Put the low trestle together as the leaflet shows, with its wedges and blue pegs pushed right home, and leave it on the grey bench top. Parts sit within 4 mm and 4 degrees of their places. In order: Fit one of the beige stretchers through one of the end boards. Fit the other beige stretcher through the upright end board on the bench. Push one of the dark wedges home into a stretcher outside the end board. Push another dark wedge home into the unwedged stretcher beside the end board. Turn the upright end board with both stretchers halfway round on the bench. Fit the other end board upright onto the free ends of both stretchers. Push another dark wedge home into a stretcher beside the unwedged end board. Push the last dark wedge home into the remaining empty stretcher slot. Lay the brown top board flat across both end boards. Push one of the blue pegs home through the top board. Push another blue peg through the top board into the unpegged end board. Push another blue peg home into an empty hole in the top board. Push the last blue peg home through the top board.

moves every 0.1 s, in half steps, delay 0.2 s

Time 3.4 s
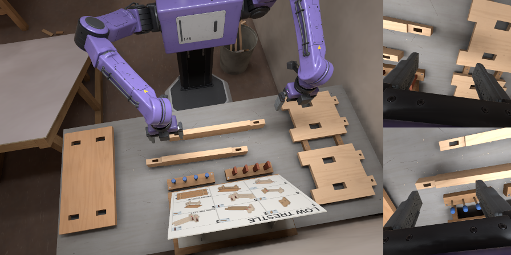C567 R469708326500600500599500515094e415642389 L586705356500600500599500515094e569616431

hold
R500496500 L500496500
R500486500e500486500 L500486500e500486500
R500472500e500472500 L500472500e500472500
R500454500e500456500 L500454500e500456500
R499442502e499446502 L499442502e499448502
R499434502e501442502 L499434502e499444504
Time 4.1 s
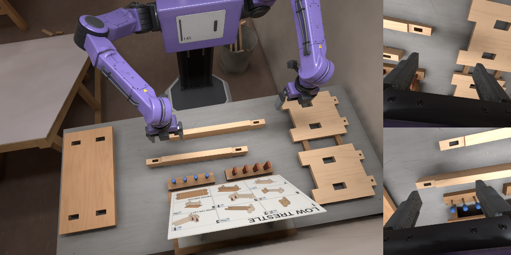C567 R469705326500600500599500515094e415638389 L586702355500600500599500515094e569613431

R499438502e501442502 L500438500e499444502
R500442500e500446500 L500442500e500446500
R500446500e500446500 L500446500e500446500
R501446498e500446500 L500446500e500446500
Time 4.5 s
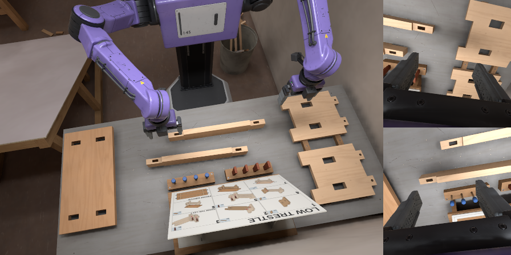C567 R469695326500600500599500515094e415629390 L586692356500600500599500515094e569604432

R500446500e500446500 L500446500e500446500
R500446500e500446500 L500446500e500446500
R500446500e500446500 L500446500e500446500
R500446500e500446500 L500446500e500446500
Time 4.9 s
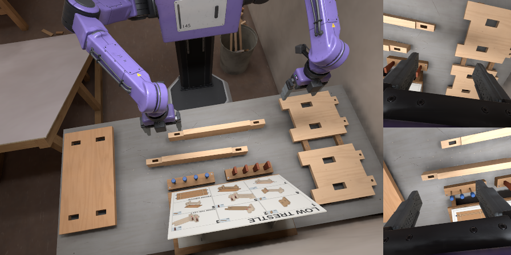C567 R469687326500600500599500515094e415622390 L586684356500600500599500515094e569597432

R500448500e500446500 L500448500e500446500
R500448500e500448500 L500448500e500446500
R500452500e499450498 L500454500e501448498
R500462500e499454498 L500462500e501452496
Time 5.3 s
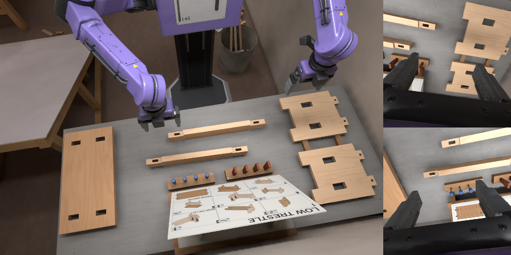C567 R469677326500600500599500515094e415611390 L586674356500600500599500515094e569586432

R500478500 Le501468496
hold
hold
L500498500
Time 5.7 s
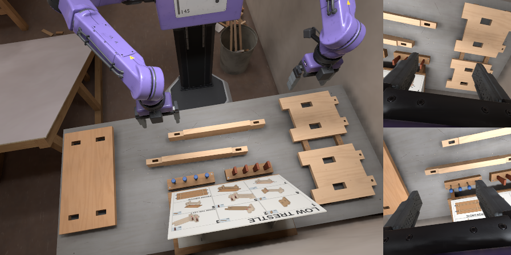C567 R469671326500600500599500515094e415605389 L586668356500600500599500515094e569579431

hold
hold
hold
B503500501
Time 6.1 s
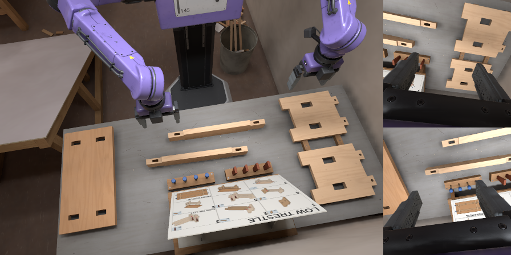C567 R469671326500600500599500515094e415605389 L586668356500600500599500515094e569579431

B514500507
B528500514
B538501519
B536501518
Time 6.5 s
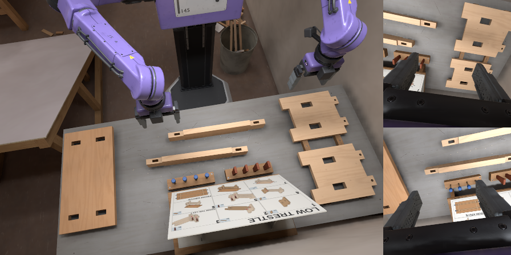C567 R470671323500600499599500516094e417605383 L587667355500600499599500516094e571579427

B524500512
hold
hold
hold
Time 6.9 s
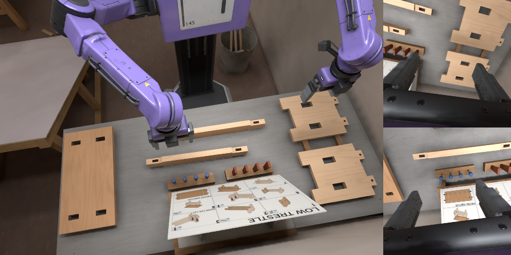C567 R480673306500600501598500520094e422605369 L595669342500600501598500520094e574579420

hold
R504502495
hold
hold
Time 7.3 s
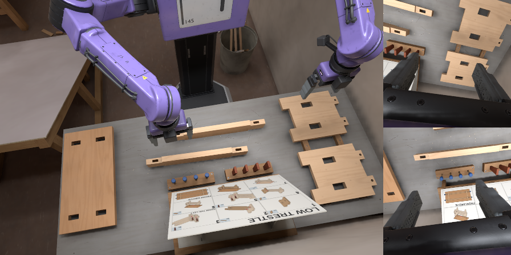C567 R478670311500600499598500520094e422605370 L594667347500600499598500520094e574579420

hold
hold
hold
hold
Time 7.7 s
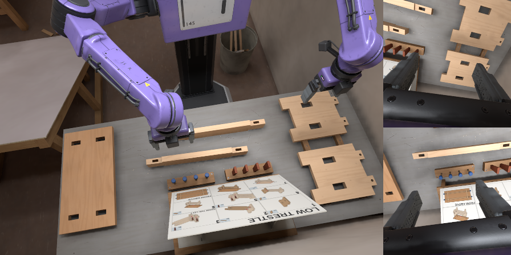C567 R479671309500600500598500520094e422605370 L594668345500600500598500520094e574579420

hold
hold
L496504505501496502500
L492514514503488511500
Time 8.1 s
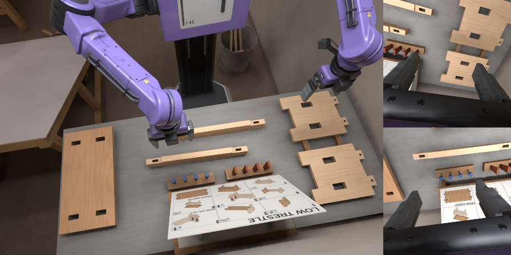C567 R479672309500600500598500520094e422605370 L594668345500600500598500520094e574579420

L487534523510474524500
L478554533516458540500
L469570543525442553500
L458578553533428566500e578536481
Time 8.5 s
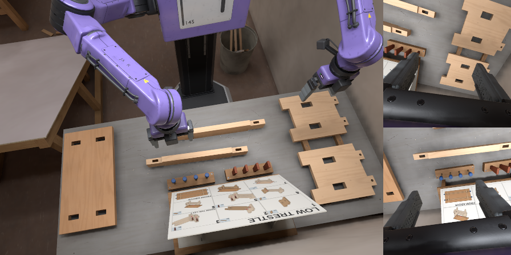C567 R479671310500600500598500520094e422605370 L593671348492600503596506529094e578581419

L448578560543414577500e589548477
L441574560554400588500e601562481
L443564555565390595500e612576486
L454556545577382603500e618590494
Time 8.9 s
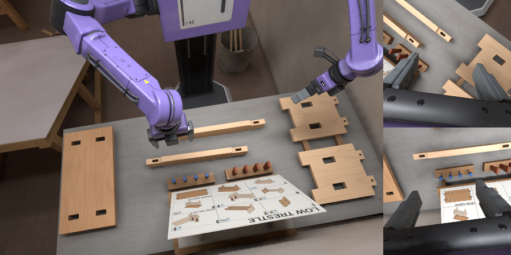C567 R479671309500600500598500520094e422605370 L586684356454588510568528568094e592588415

L474546534584378609500e619600505
L501542525588376614500e618612517
L534544520590376617500e612618532
L568554523589376619500e602622545
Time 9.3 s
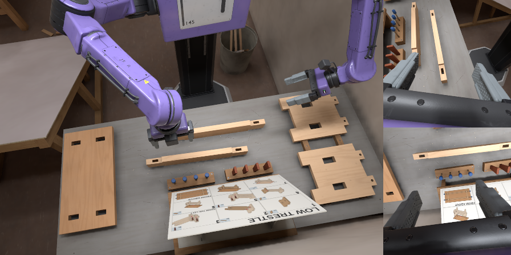C567 R479671309500600500598500520094e422605370 L578693363411545492495508600094e611603415

L599568532585378618500e591622559
L621582549576380613500e578614570
L634594571568384606500e565606579
L637602597558390595500e551596583
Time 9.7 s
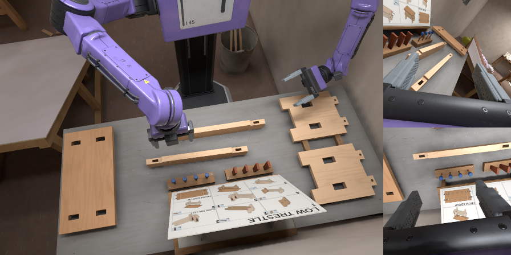C567 R479671309500600500598500520094e422605370 L589702367420502440451441563094e627622423

L629604616549396584500e540582586
L616598628540406572500e529568581
L597586629533416559500e519558572
L576570621527430545500e512544562
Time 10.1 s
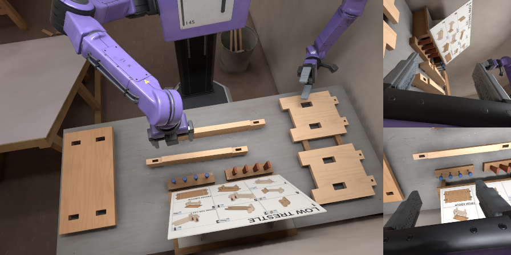C567 R479671309500600500598500520094e422605370 L611718382472499404472405510094e634637437

L557554601520444533500e509530550
L535536574513462520500e505520535
L519522543507478512500
L509510519503490505500
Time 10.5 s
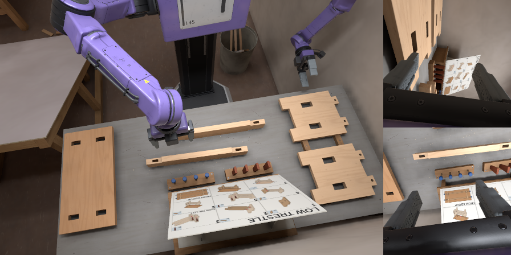C567 R479671309500600500598500520094e422605370 L624730401509511401498401489094e636643446

hold
hold
hold
L498498499
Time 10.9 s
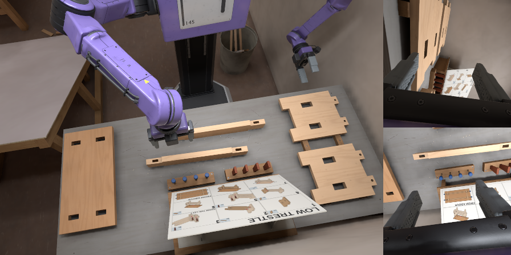C567 R479671309500600500598500520094e422605370 L626732405516514402502401487094e636644447

R500500500
R501504496498504499500
R505510491496508501500 L500500500
R506516487491512502500
R509520482489516501500
R512526479487520501500
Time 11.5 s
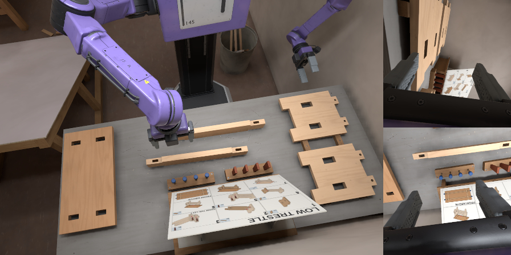C567 R479672309500600499598500517094e422606369 L626732405516514402502401487094e636643447

R516530471484524498500
R521536469482528497500
R526540466479532494500
R533544464477536492500
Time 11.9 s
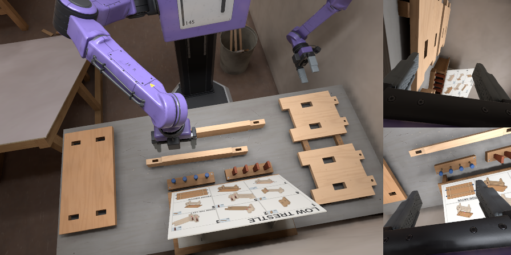C567 R482676305499600491600501506094e424607368 L626732405516514402502401487094e636643447

R539544463475538487500
R546548463474540482500
R553550465475540478500e523518486
R561554469477542473500e525520484
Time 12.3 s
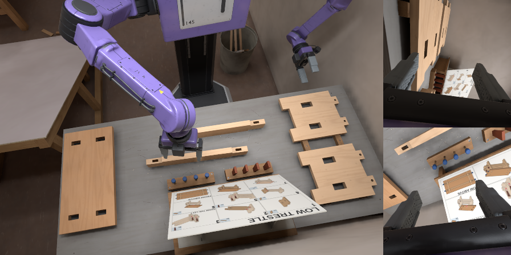C567 R487684299500598479599496485094e427611365 L626732405516514402502401487094e636643447

R570554474478542467500e527522485
R578554481480542459500e523528484
R590556490484538454500e523530484
R607550497485530444500e521534483
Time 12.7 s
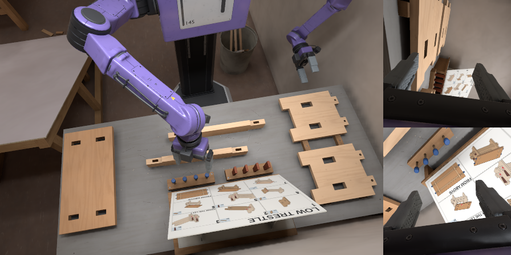C567 R497693293508593465591478463094e432614362 L626732405516514402502401487094e636644447

R632538504483512435500e521538483
R650510513476486429500e508540486
R648462519463450433500e488534490
R629412528441420444500e464526496
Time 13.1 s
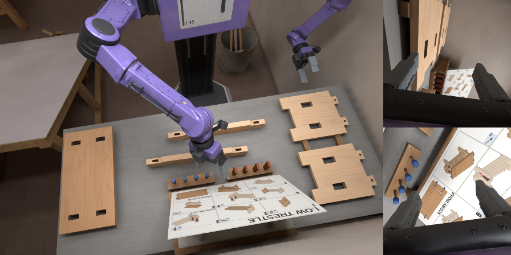C567 R515701292530583454573449454094e436620359 L626732405516514402502401487094e636644447

R605380540428404455500e452520501
R586382562424398466500
R569402586432398477500e464518502
R552434604437400488500e473524499
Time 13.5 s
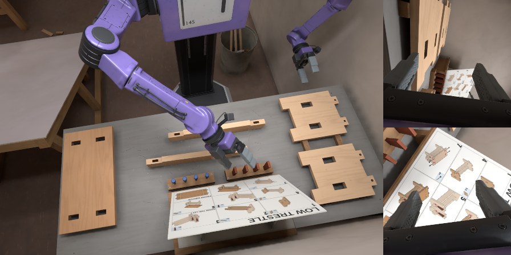C567 R537687296572552454561421505094e430624359 L626732405516514402502401487094e636644447

R527468618444402499500e475522499
R499500620449404513500e477522500
R472526613454408524500e479516502
R448552597455416535500e481518501
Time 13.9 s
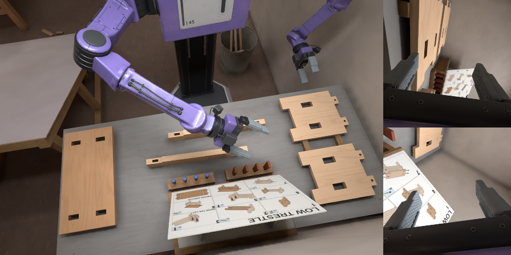C567 R545677313592536486537430561094e426627359 L626732405516514402502401487094e636643447

R429570576457424542500e483514501
R413580550457432548500e483516501
R401584526460440553500e485514502
R393580503459450557500e487510503
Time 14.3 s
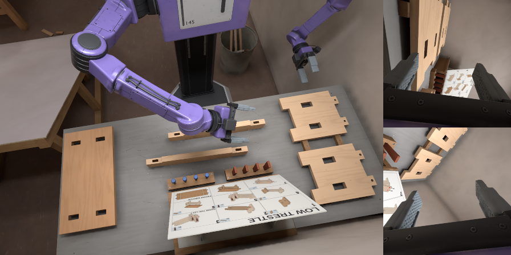C567 R537685329582554517512454588094e423629360 L626732405516514402502401487094e636643447

R390574484461460558500e487510503
R392562470461468556500e491506502
R397552460464474552500e491506502
R405538454468480547500e491508502
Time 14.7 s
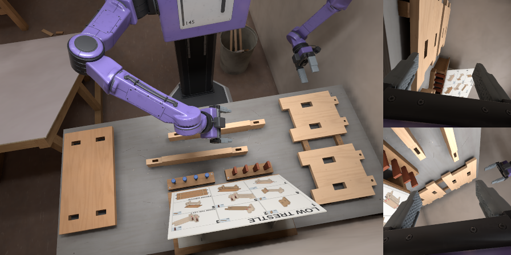C567 R520698330556580522497476597094e420632360 L626732405516514402502401487094e636643447

R414530453470484541500e491506502
R426520454473488536500e496504501
R441514460477492529500e496502501
R454508470483494522500e498498501
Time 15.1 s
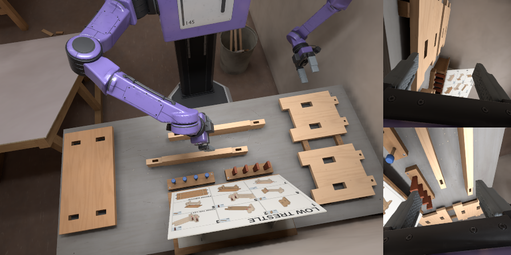C567 R505705323531595511490492599094e419633360 L626732405516514402502401487094e636643447

R469504479489496516500e500500500
R482500489493498509500
hold
hold
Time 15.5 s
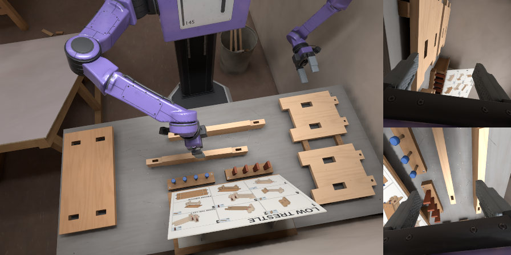C567 R498706319518598503487499599094e418633360 L626732405516514402502401487094e636644447

hold
R500534500499500502460 L500520492502500501486
R501570498499500502460 L500540484
R499606498499500502467e515550490 L505554476e498544529
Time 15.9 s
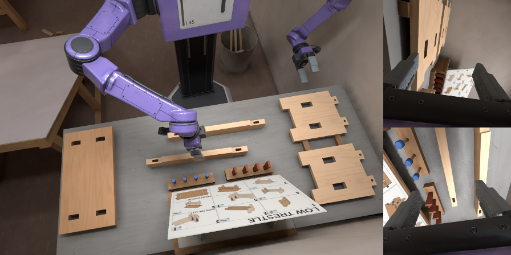C567 R497706318518598502487500599094e418633360 L626732405516514402502401487094e636643447

R499618498500500500500e515558490 L507554475e497546518
R499614502e515558492 L506542479e497534503
R498602501e518548495 L503528482
R498578501e513538497 L501516490
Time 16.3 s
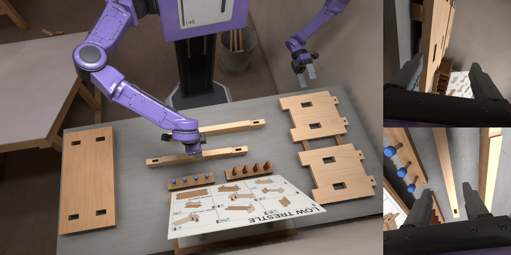C567 R497725318516599503487500599053e421641359 L627741401516514402502401486080e636651451

R499554502e509528498
R500530500
L500500500
hold
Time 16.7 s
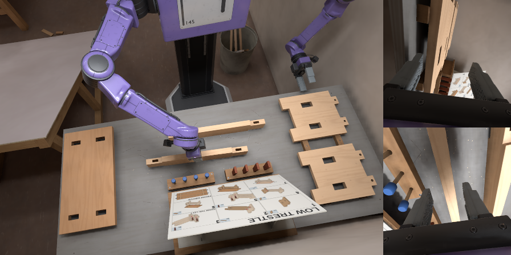C567 R497736318517599503487500599053e423647358 L627743400516514402502401486080e636653450

hold
hold
R499520502 L502506494
R499540502 L502512486500498500500
R499560502 L503514476
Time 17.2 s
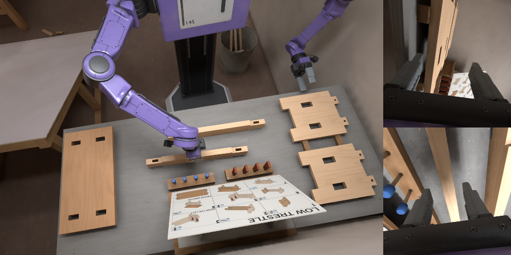C567 R497736318517599502487500599053e423647358 L627743400516514402502401486080e636653450

R499564502 L502514469
R499564502e514538502 L503510466
R498562501 L506506464
R498554499 L505502466
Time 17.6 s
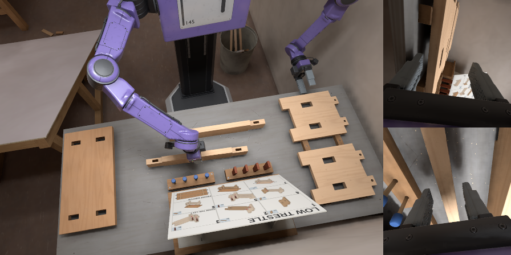C567 R497746318517599503487500599053e426652358 L627745396516514402503401486080e635655446

R498546499 L505500468
R500534500 L505500476
R500524500498500499460 L502500484
R500512500498500499460 L503500490
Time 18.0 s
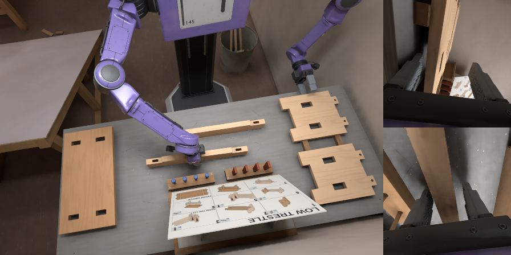C567 R497755318517599503487500599053e429657358 L628745390516514402503401486080e635655444

R500506500498500499460
R498502501500500500490 L501500496
R498502501500500500490
R498502501502500501490
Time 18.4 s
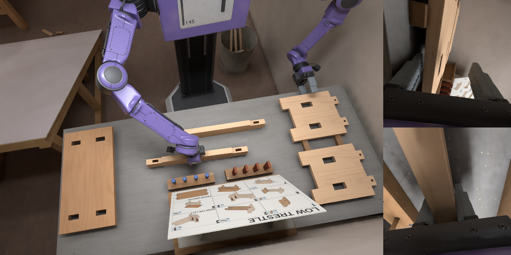C567 R497756318517599501487501599028e429658358 L629746388516514402503401486080e635655443

L498498499498500499460
L498498499498500499460
L500498500500500500460
L500498500500500500460
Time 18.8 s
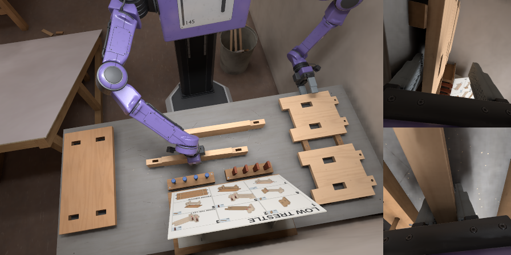C567 R497756318517599502487500599028e429658358 L629746388517514402502401486063e635655443

L500500500500500500462
L498500499
hold
hold
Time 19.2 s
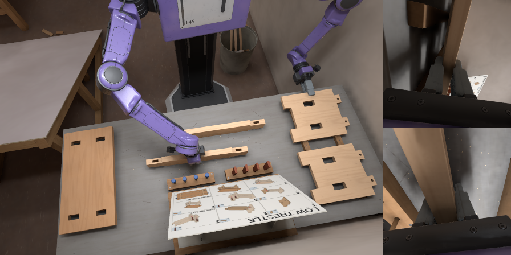C567 R497756318517599502487500599028e429658358 L629745388517513402502401487018e635656443

R499498502
R507476504
R521450508e497476495 L500496500
R547428511500498500500e508464492 L498480499502500499500e505478512
R571422520500496500500e526464489 L494460498502502494500e507460521
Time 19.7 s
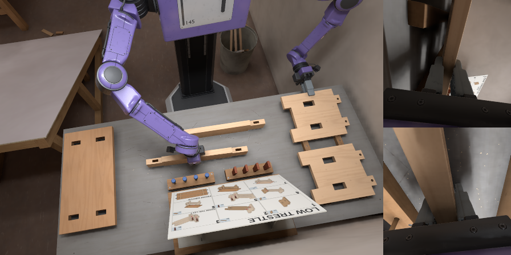C567 R497755319517599502487500599028e429656358 L628745388517513402502401487018e635655443

R596428529e549468489 L486446498500502485500
R609438535500496500500e565476489 L477440493496502476500
R606450536500496500500 L467442491497502466500
R595460531 L460450489499504458500
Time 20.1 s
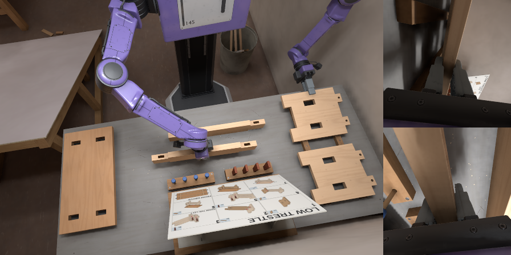C567 R507745321516599502486500599028e432652357 L628741388516516403500401484018e636650445

R568474523 L454456487500506454500
R546484515499498498500 L452460486501506452500e499494496
R523492508 L452462486501506452500e500498506
L452464486501506451500e500504508
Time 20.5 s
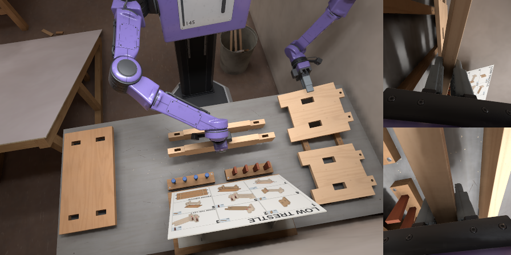C567 R524738327516599503484500599028e445649355 L621733386518513403475405482018e636645444

L450466486500506450500e500510515
L448466485500504450500e501510511
L449466483499504452500e500514508
L449466483499504452500e498518506
